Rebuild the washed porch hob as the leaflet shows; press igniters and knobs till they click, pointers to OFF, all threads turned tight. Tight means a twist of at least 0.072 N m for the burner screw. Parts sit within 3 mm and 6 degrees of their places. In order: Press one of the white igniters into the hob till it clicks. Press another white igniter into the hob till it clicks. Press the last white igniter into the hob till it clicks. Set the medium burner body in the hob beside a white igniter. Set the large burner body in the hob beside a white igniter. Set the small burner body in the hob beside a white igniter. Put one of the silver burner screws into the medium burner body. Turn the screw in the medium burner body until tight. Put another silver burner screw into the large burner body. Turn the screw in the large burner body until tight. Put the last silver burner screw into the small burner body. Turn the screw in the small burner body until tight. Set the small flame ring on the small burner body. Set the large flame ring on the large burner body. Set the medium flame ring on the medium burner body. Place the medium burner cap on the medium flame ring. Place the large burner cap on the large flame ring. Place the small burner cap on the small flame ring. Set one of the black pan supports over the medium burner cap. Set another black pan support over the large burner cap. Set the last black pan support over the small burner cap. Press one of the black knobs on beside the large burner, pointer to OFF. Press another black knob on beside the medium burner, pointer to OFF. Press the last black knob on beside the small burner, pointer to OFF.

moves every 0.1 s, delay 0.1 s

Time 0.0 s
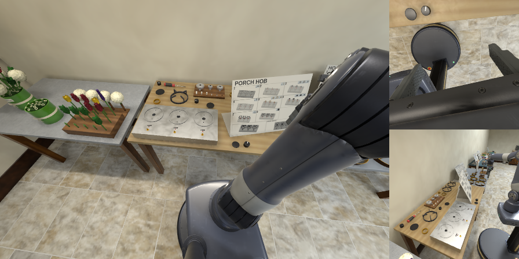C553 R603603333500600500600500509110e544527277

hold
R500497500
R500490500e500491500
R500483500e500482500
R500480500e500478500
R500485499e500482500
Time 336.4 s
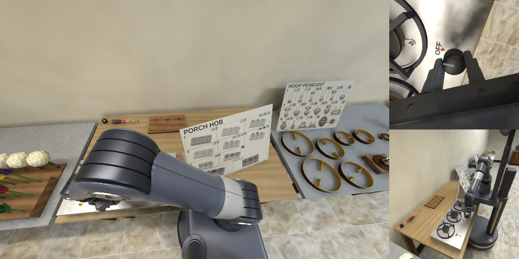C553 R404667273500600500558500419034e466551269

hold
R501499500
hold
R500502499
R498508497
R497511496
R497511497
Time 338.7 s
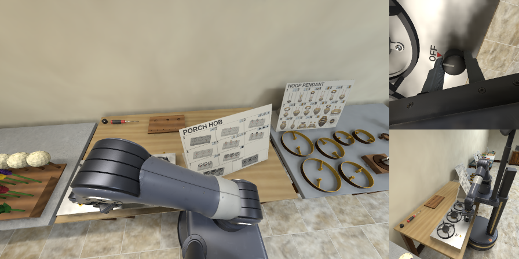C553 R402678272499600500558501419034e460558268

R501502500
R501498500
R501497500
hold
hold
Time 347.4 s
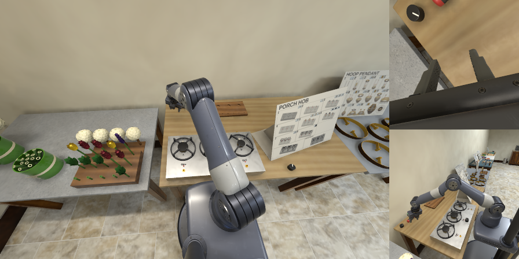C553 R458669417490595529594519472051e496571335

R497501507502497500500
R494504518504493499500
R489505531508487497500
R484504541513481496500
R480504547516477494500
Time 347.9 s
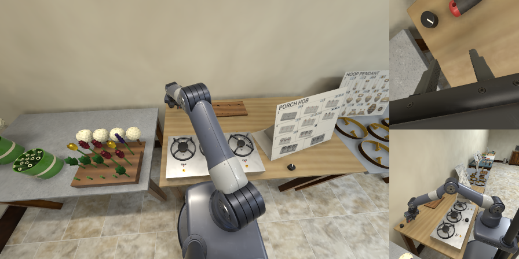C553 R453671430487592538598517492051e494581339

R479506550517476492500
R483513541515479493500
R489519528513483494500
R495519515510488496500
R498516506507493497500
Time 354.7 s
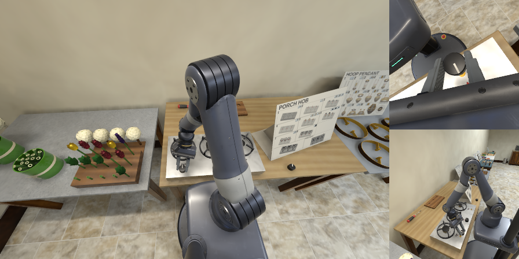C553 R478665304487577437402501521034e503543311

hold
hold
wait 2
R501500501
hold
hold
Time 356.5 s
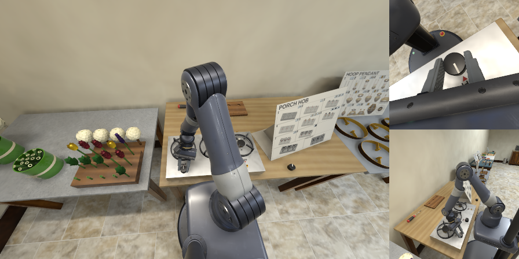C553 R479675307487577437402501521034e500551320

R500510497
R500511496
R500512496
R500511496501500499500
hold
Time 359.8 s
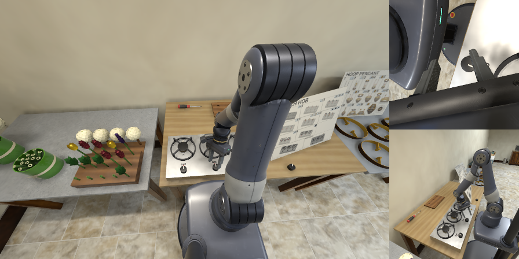C553 R526658311489587452453538580051e533532299

R563502504504533481500
R564503505504535481500
R563503504504536483500
R564504504505536484500
R564505505505536485500
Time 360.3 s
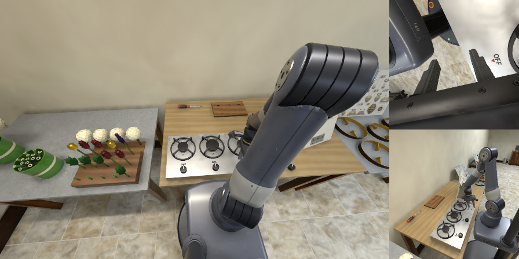C553 R560659313491594466525535590051e548532294

R563506505505537486500
R563506505505537487500
R564507504506537488500
R564508504506537489500
R564510505506536491500
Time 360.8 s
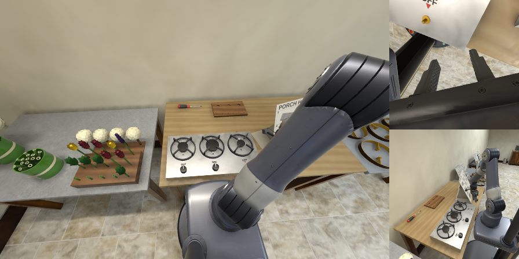C553 R594662315494598481583515553051e564537293

R564511505506535493500
R563514504506534494500
R562518504506533494500
R556524504505530495500
R549531504505527497500
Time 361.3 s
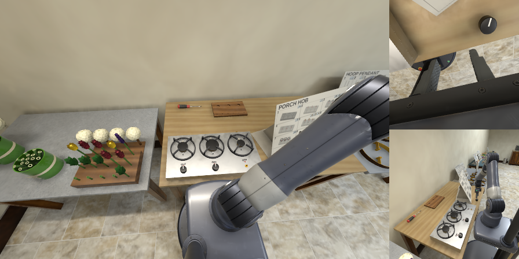C553 R627669317498600494600502494051e583549293

R535532503505521498500
R518527502503514498500
R506518501502508498500
R500508501501503499500
hold
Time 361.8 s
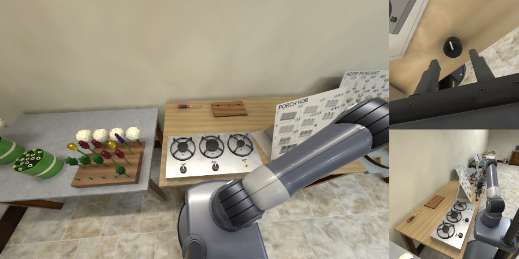C553 R640683318499600501594501465051e593558294

hold
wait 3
R499499500
R498499500
hold
hold
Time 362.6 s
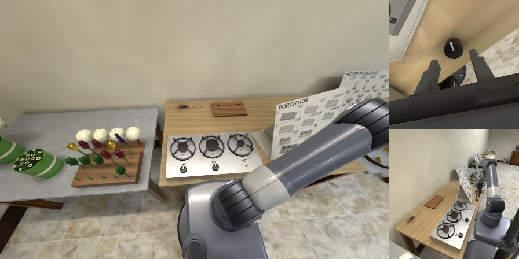C553 R639683318499600501594501465051e593558294

hold
R501506502500499500500
R502513503
R501518503500499500500
R500518502500499499500
R500516501500499499500
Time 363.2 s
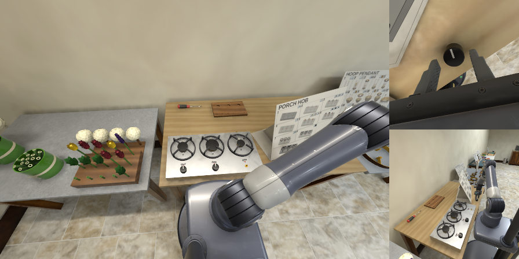C553 R640690320500600500594500467051e596563297

R500513500
R499507500
hold
hold
R500499499500500500460
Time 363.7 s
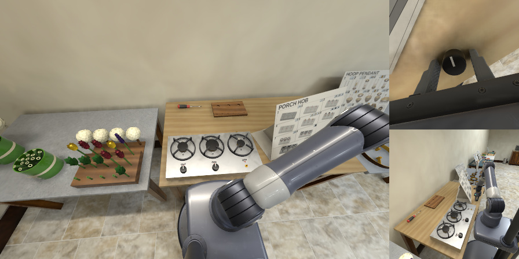C553 R640693320500600500594500467051e598566298

R500499499500500500460
R499499500500500500460
R499499500500500500460
hold
hold
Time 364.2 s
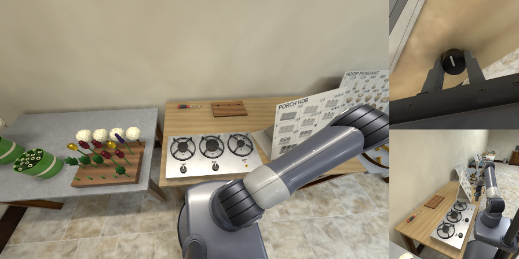C553 R640693320500600500594500467035e598566297

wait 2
R499490500
R499478500500499500500
R495463500500497500500
R488453500500495500500
R475452499500494500500
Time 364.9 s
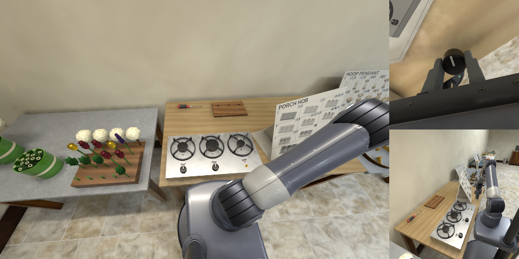C553 R638679320500600501596500471035e590555294

R461458499500493500500
R450468499500492501500
R443479499500491501500
R440485498500491501500
R439488498500491500500
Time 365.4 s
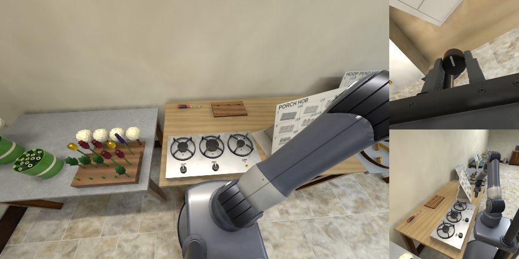C553 R611663319500600501599500486035e569538290

R439490499500492500500
R440492499500492501500
R438494499500492501500
R440497498500492501500
R448505498500493501500
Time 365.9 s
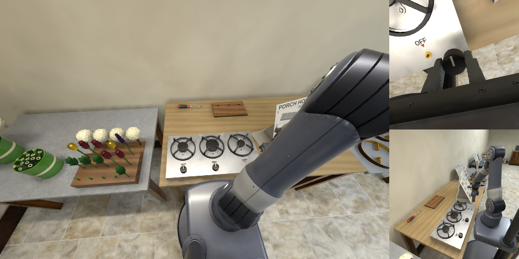C553 R579660318500600500600500501035e549529285

R459514499500495501500
R477519500
R491518500500499501500
R499511500
R500504500
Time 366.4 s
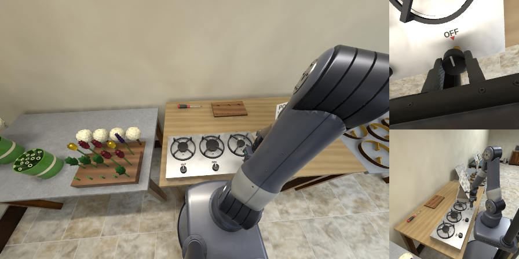C553 R567667318499600500600501507035e549531291

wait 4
R501500500
hold
R501500500
hold
hold
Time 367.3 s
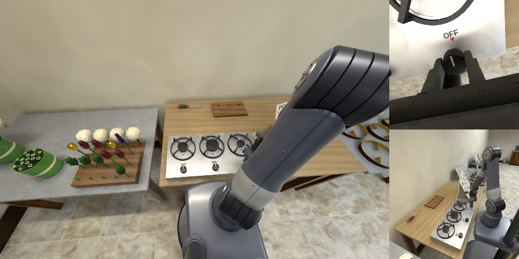C553 R567668318499600500600501507035e549531291

R501506498
R502512497
R502513497
R501511497
R500510498
R500509499
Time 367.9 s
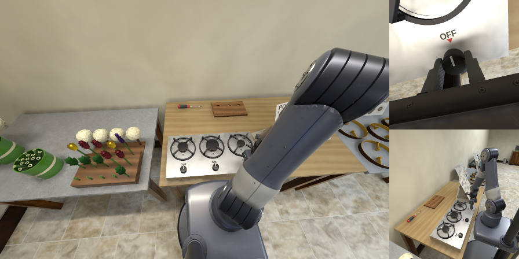C553 R568674316499600500600501507035e554535297

R500508500
R500509500
R500510500
R500509500
R500510500
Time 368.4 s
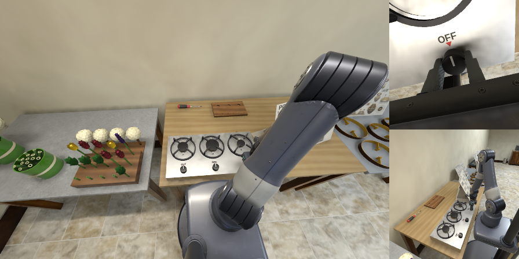C553 R568678317500600500600500507035e557537301

R500513500
hold
R500512499
hold
hold
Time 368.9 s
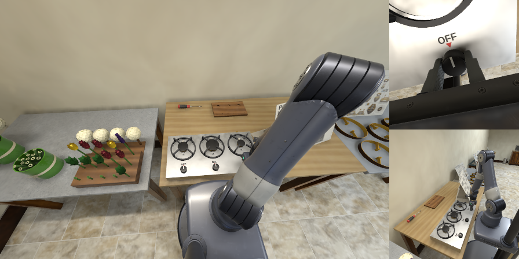C553 R568679317500600501600500507035e558538302

R500508500499500500500
R500504500
R500501500
R500498500
hold
hold
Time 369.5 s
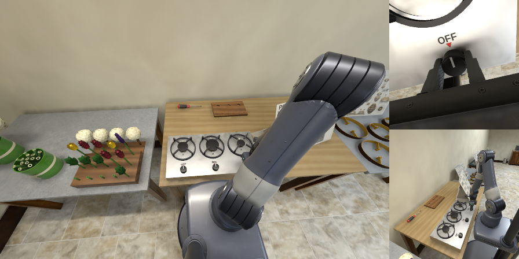C553 R568678317500600500600500507035e557538301

R501498500500500500510
R501498500500500500509
hold
R500499499
R499498499
R499492499
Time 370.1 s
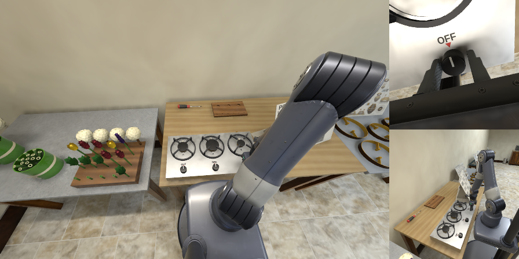C553 R568678317500600500600500507044e557537300

R500483500
R500471500
R500461500500500500536
R500456498
R501455495
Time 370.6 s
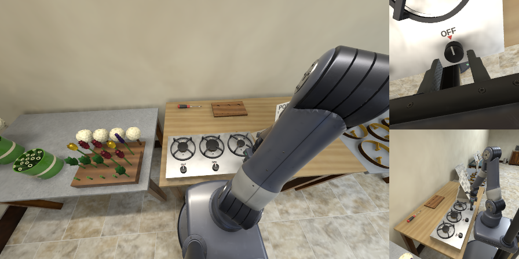C553 R568663317500600500600500507052e544528283

R501459491
R501465488
R501473490500499500500
R501482494
R501491498
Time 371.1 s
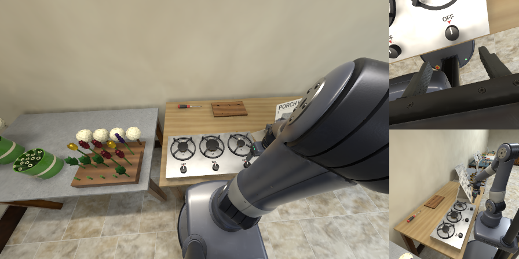C553 R568644312500600501600500508080e532525266

hold
R500500500
hold
hold
hold
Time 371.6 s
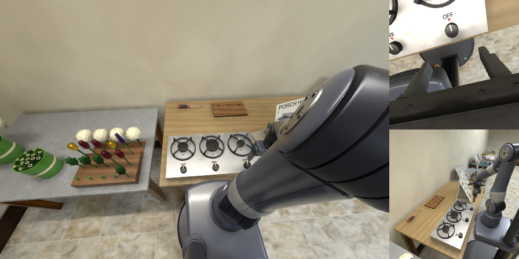C553 R568643311500600501600500508080e531525265

hold
hold
hold
hold
hold
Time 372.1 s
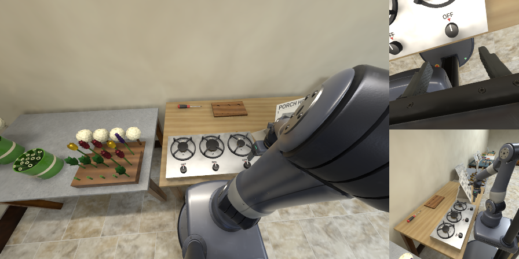C553 R568643311500600501600500508080e531525265

done
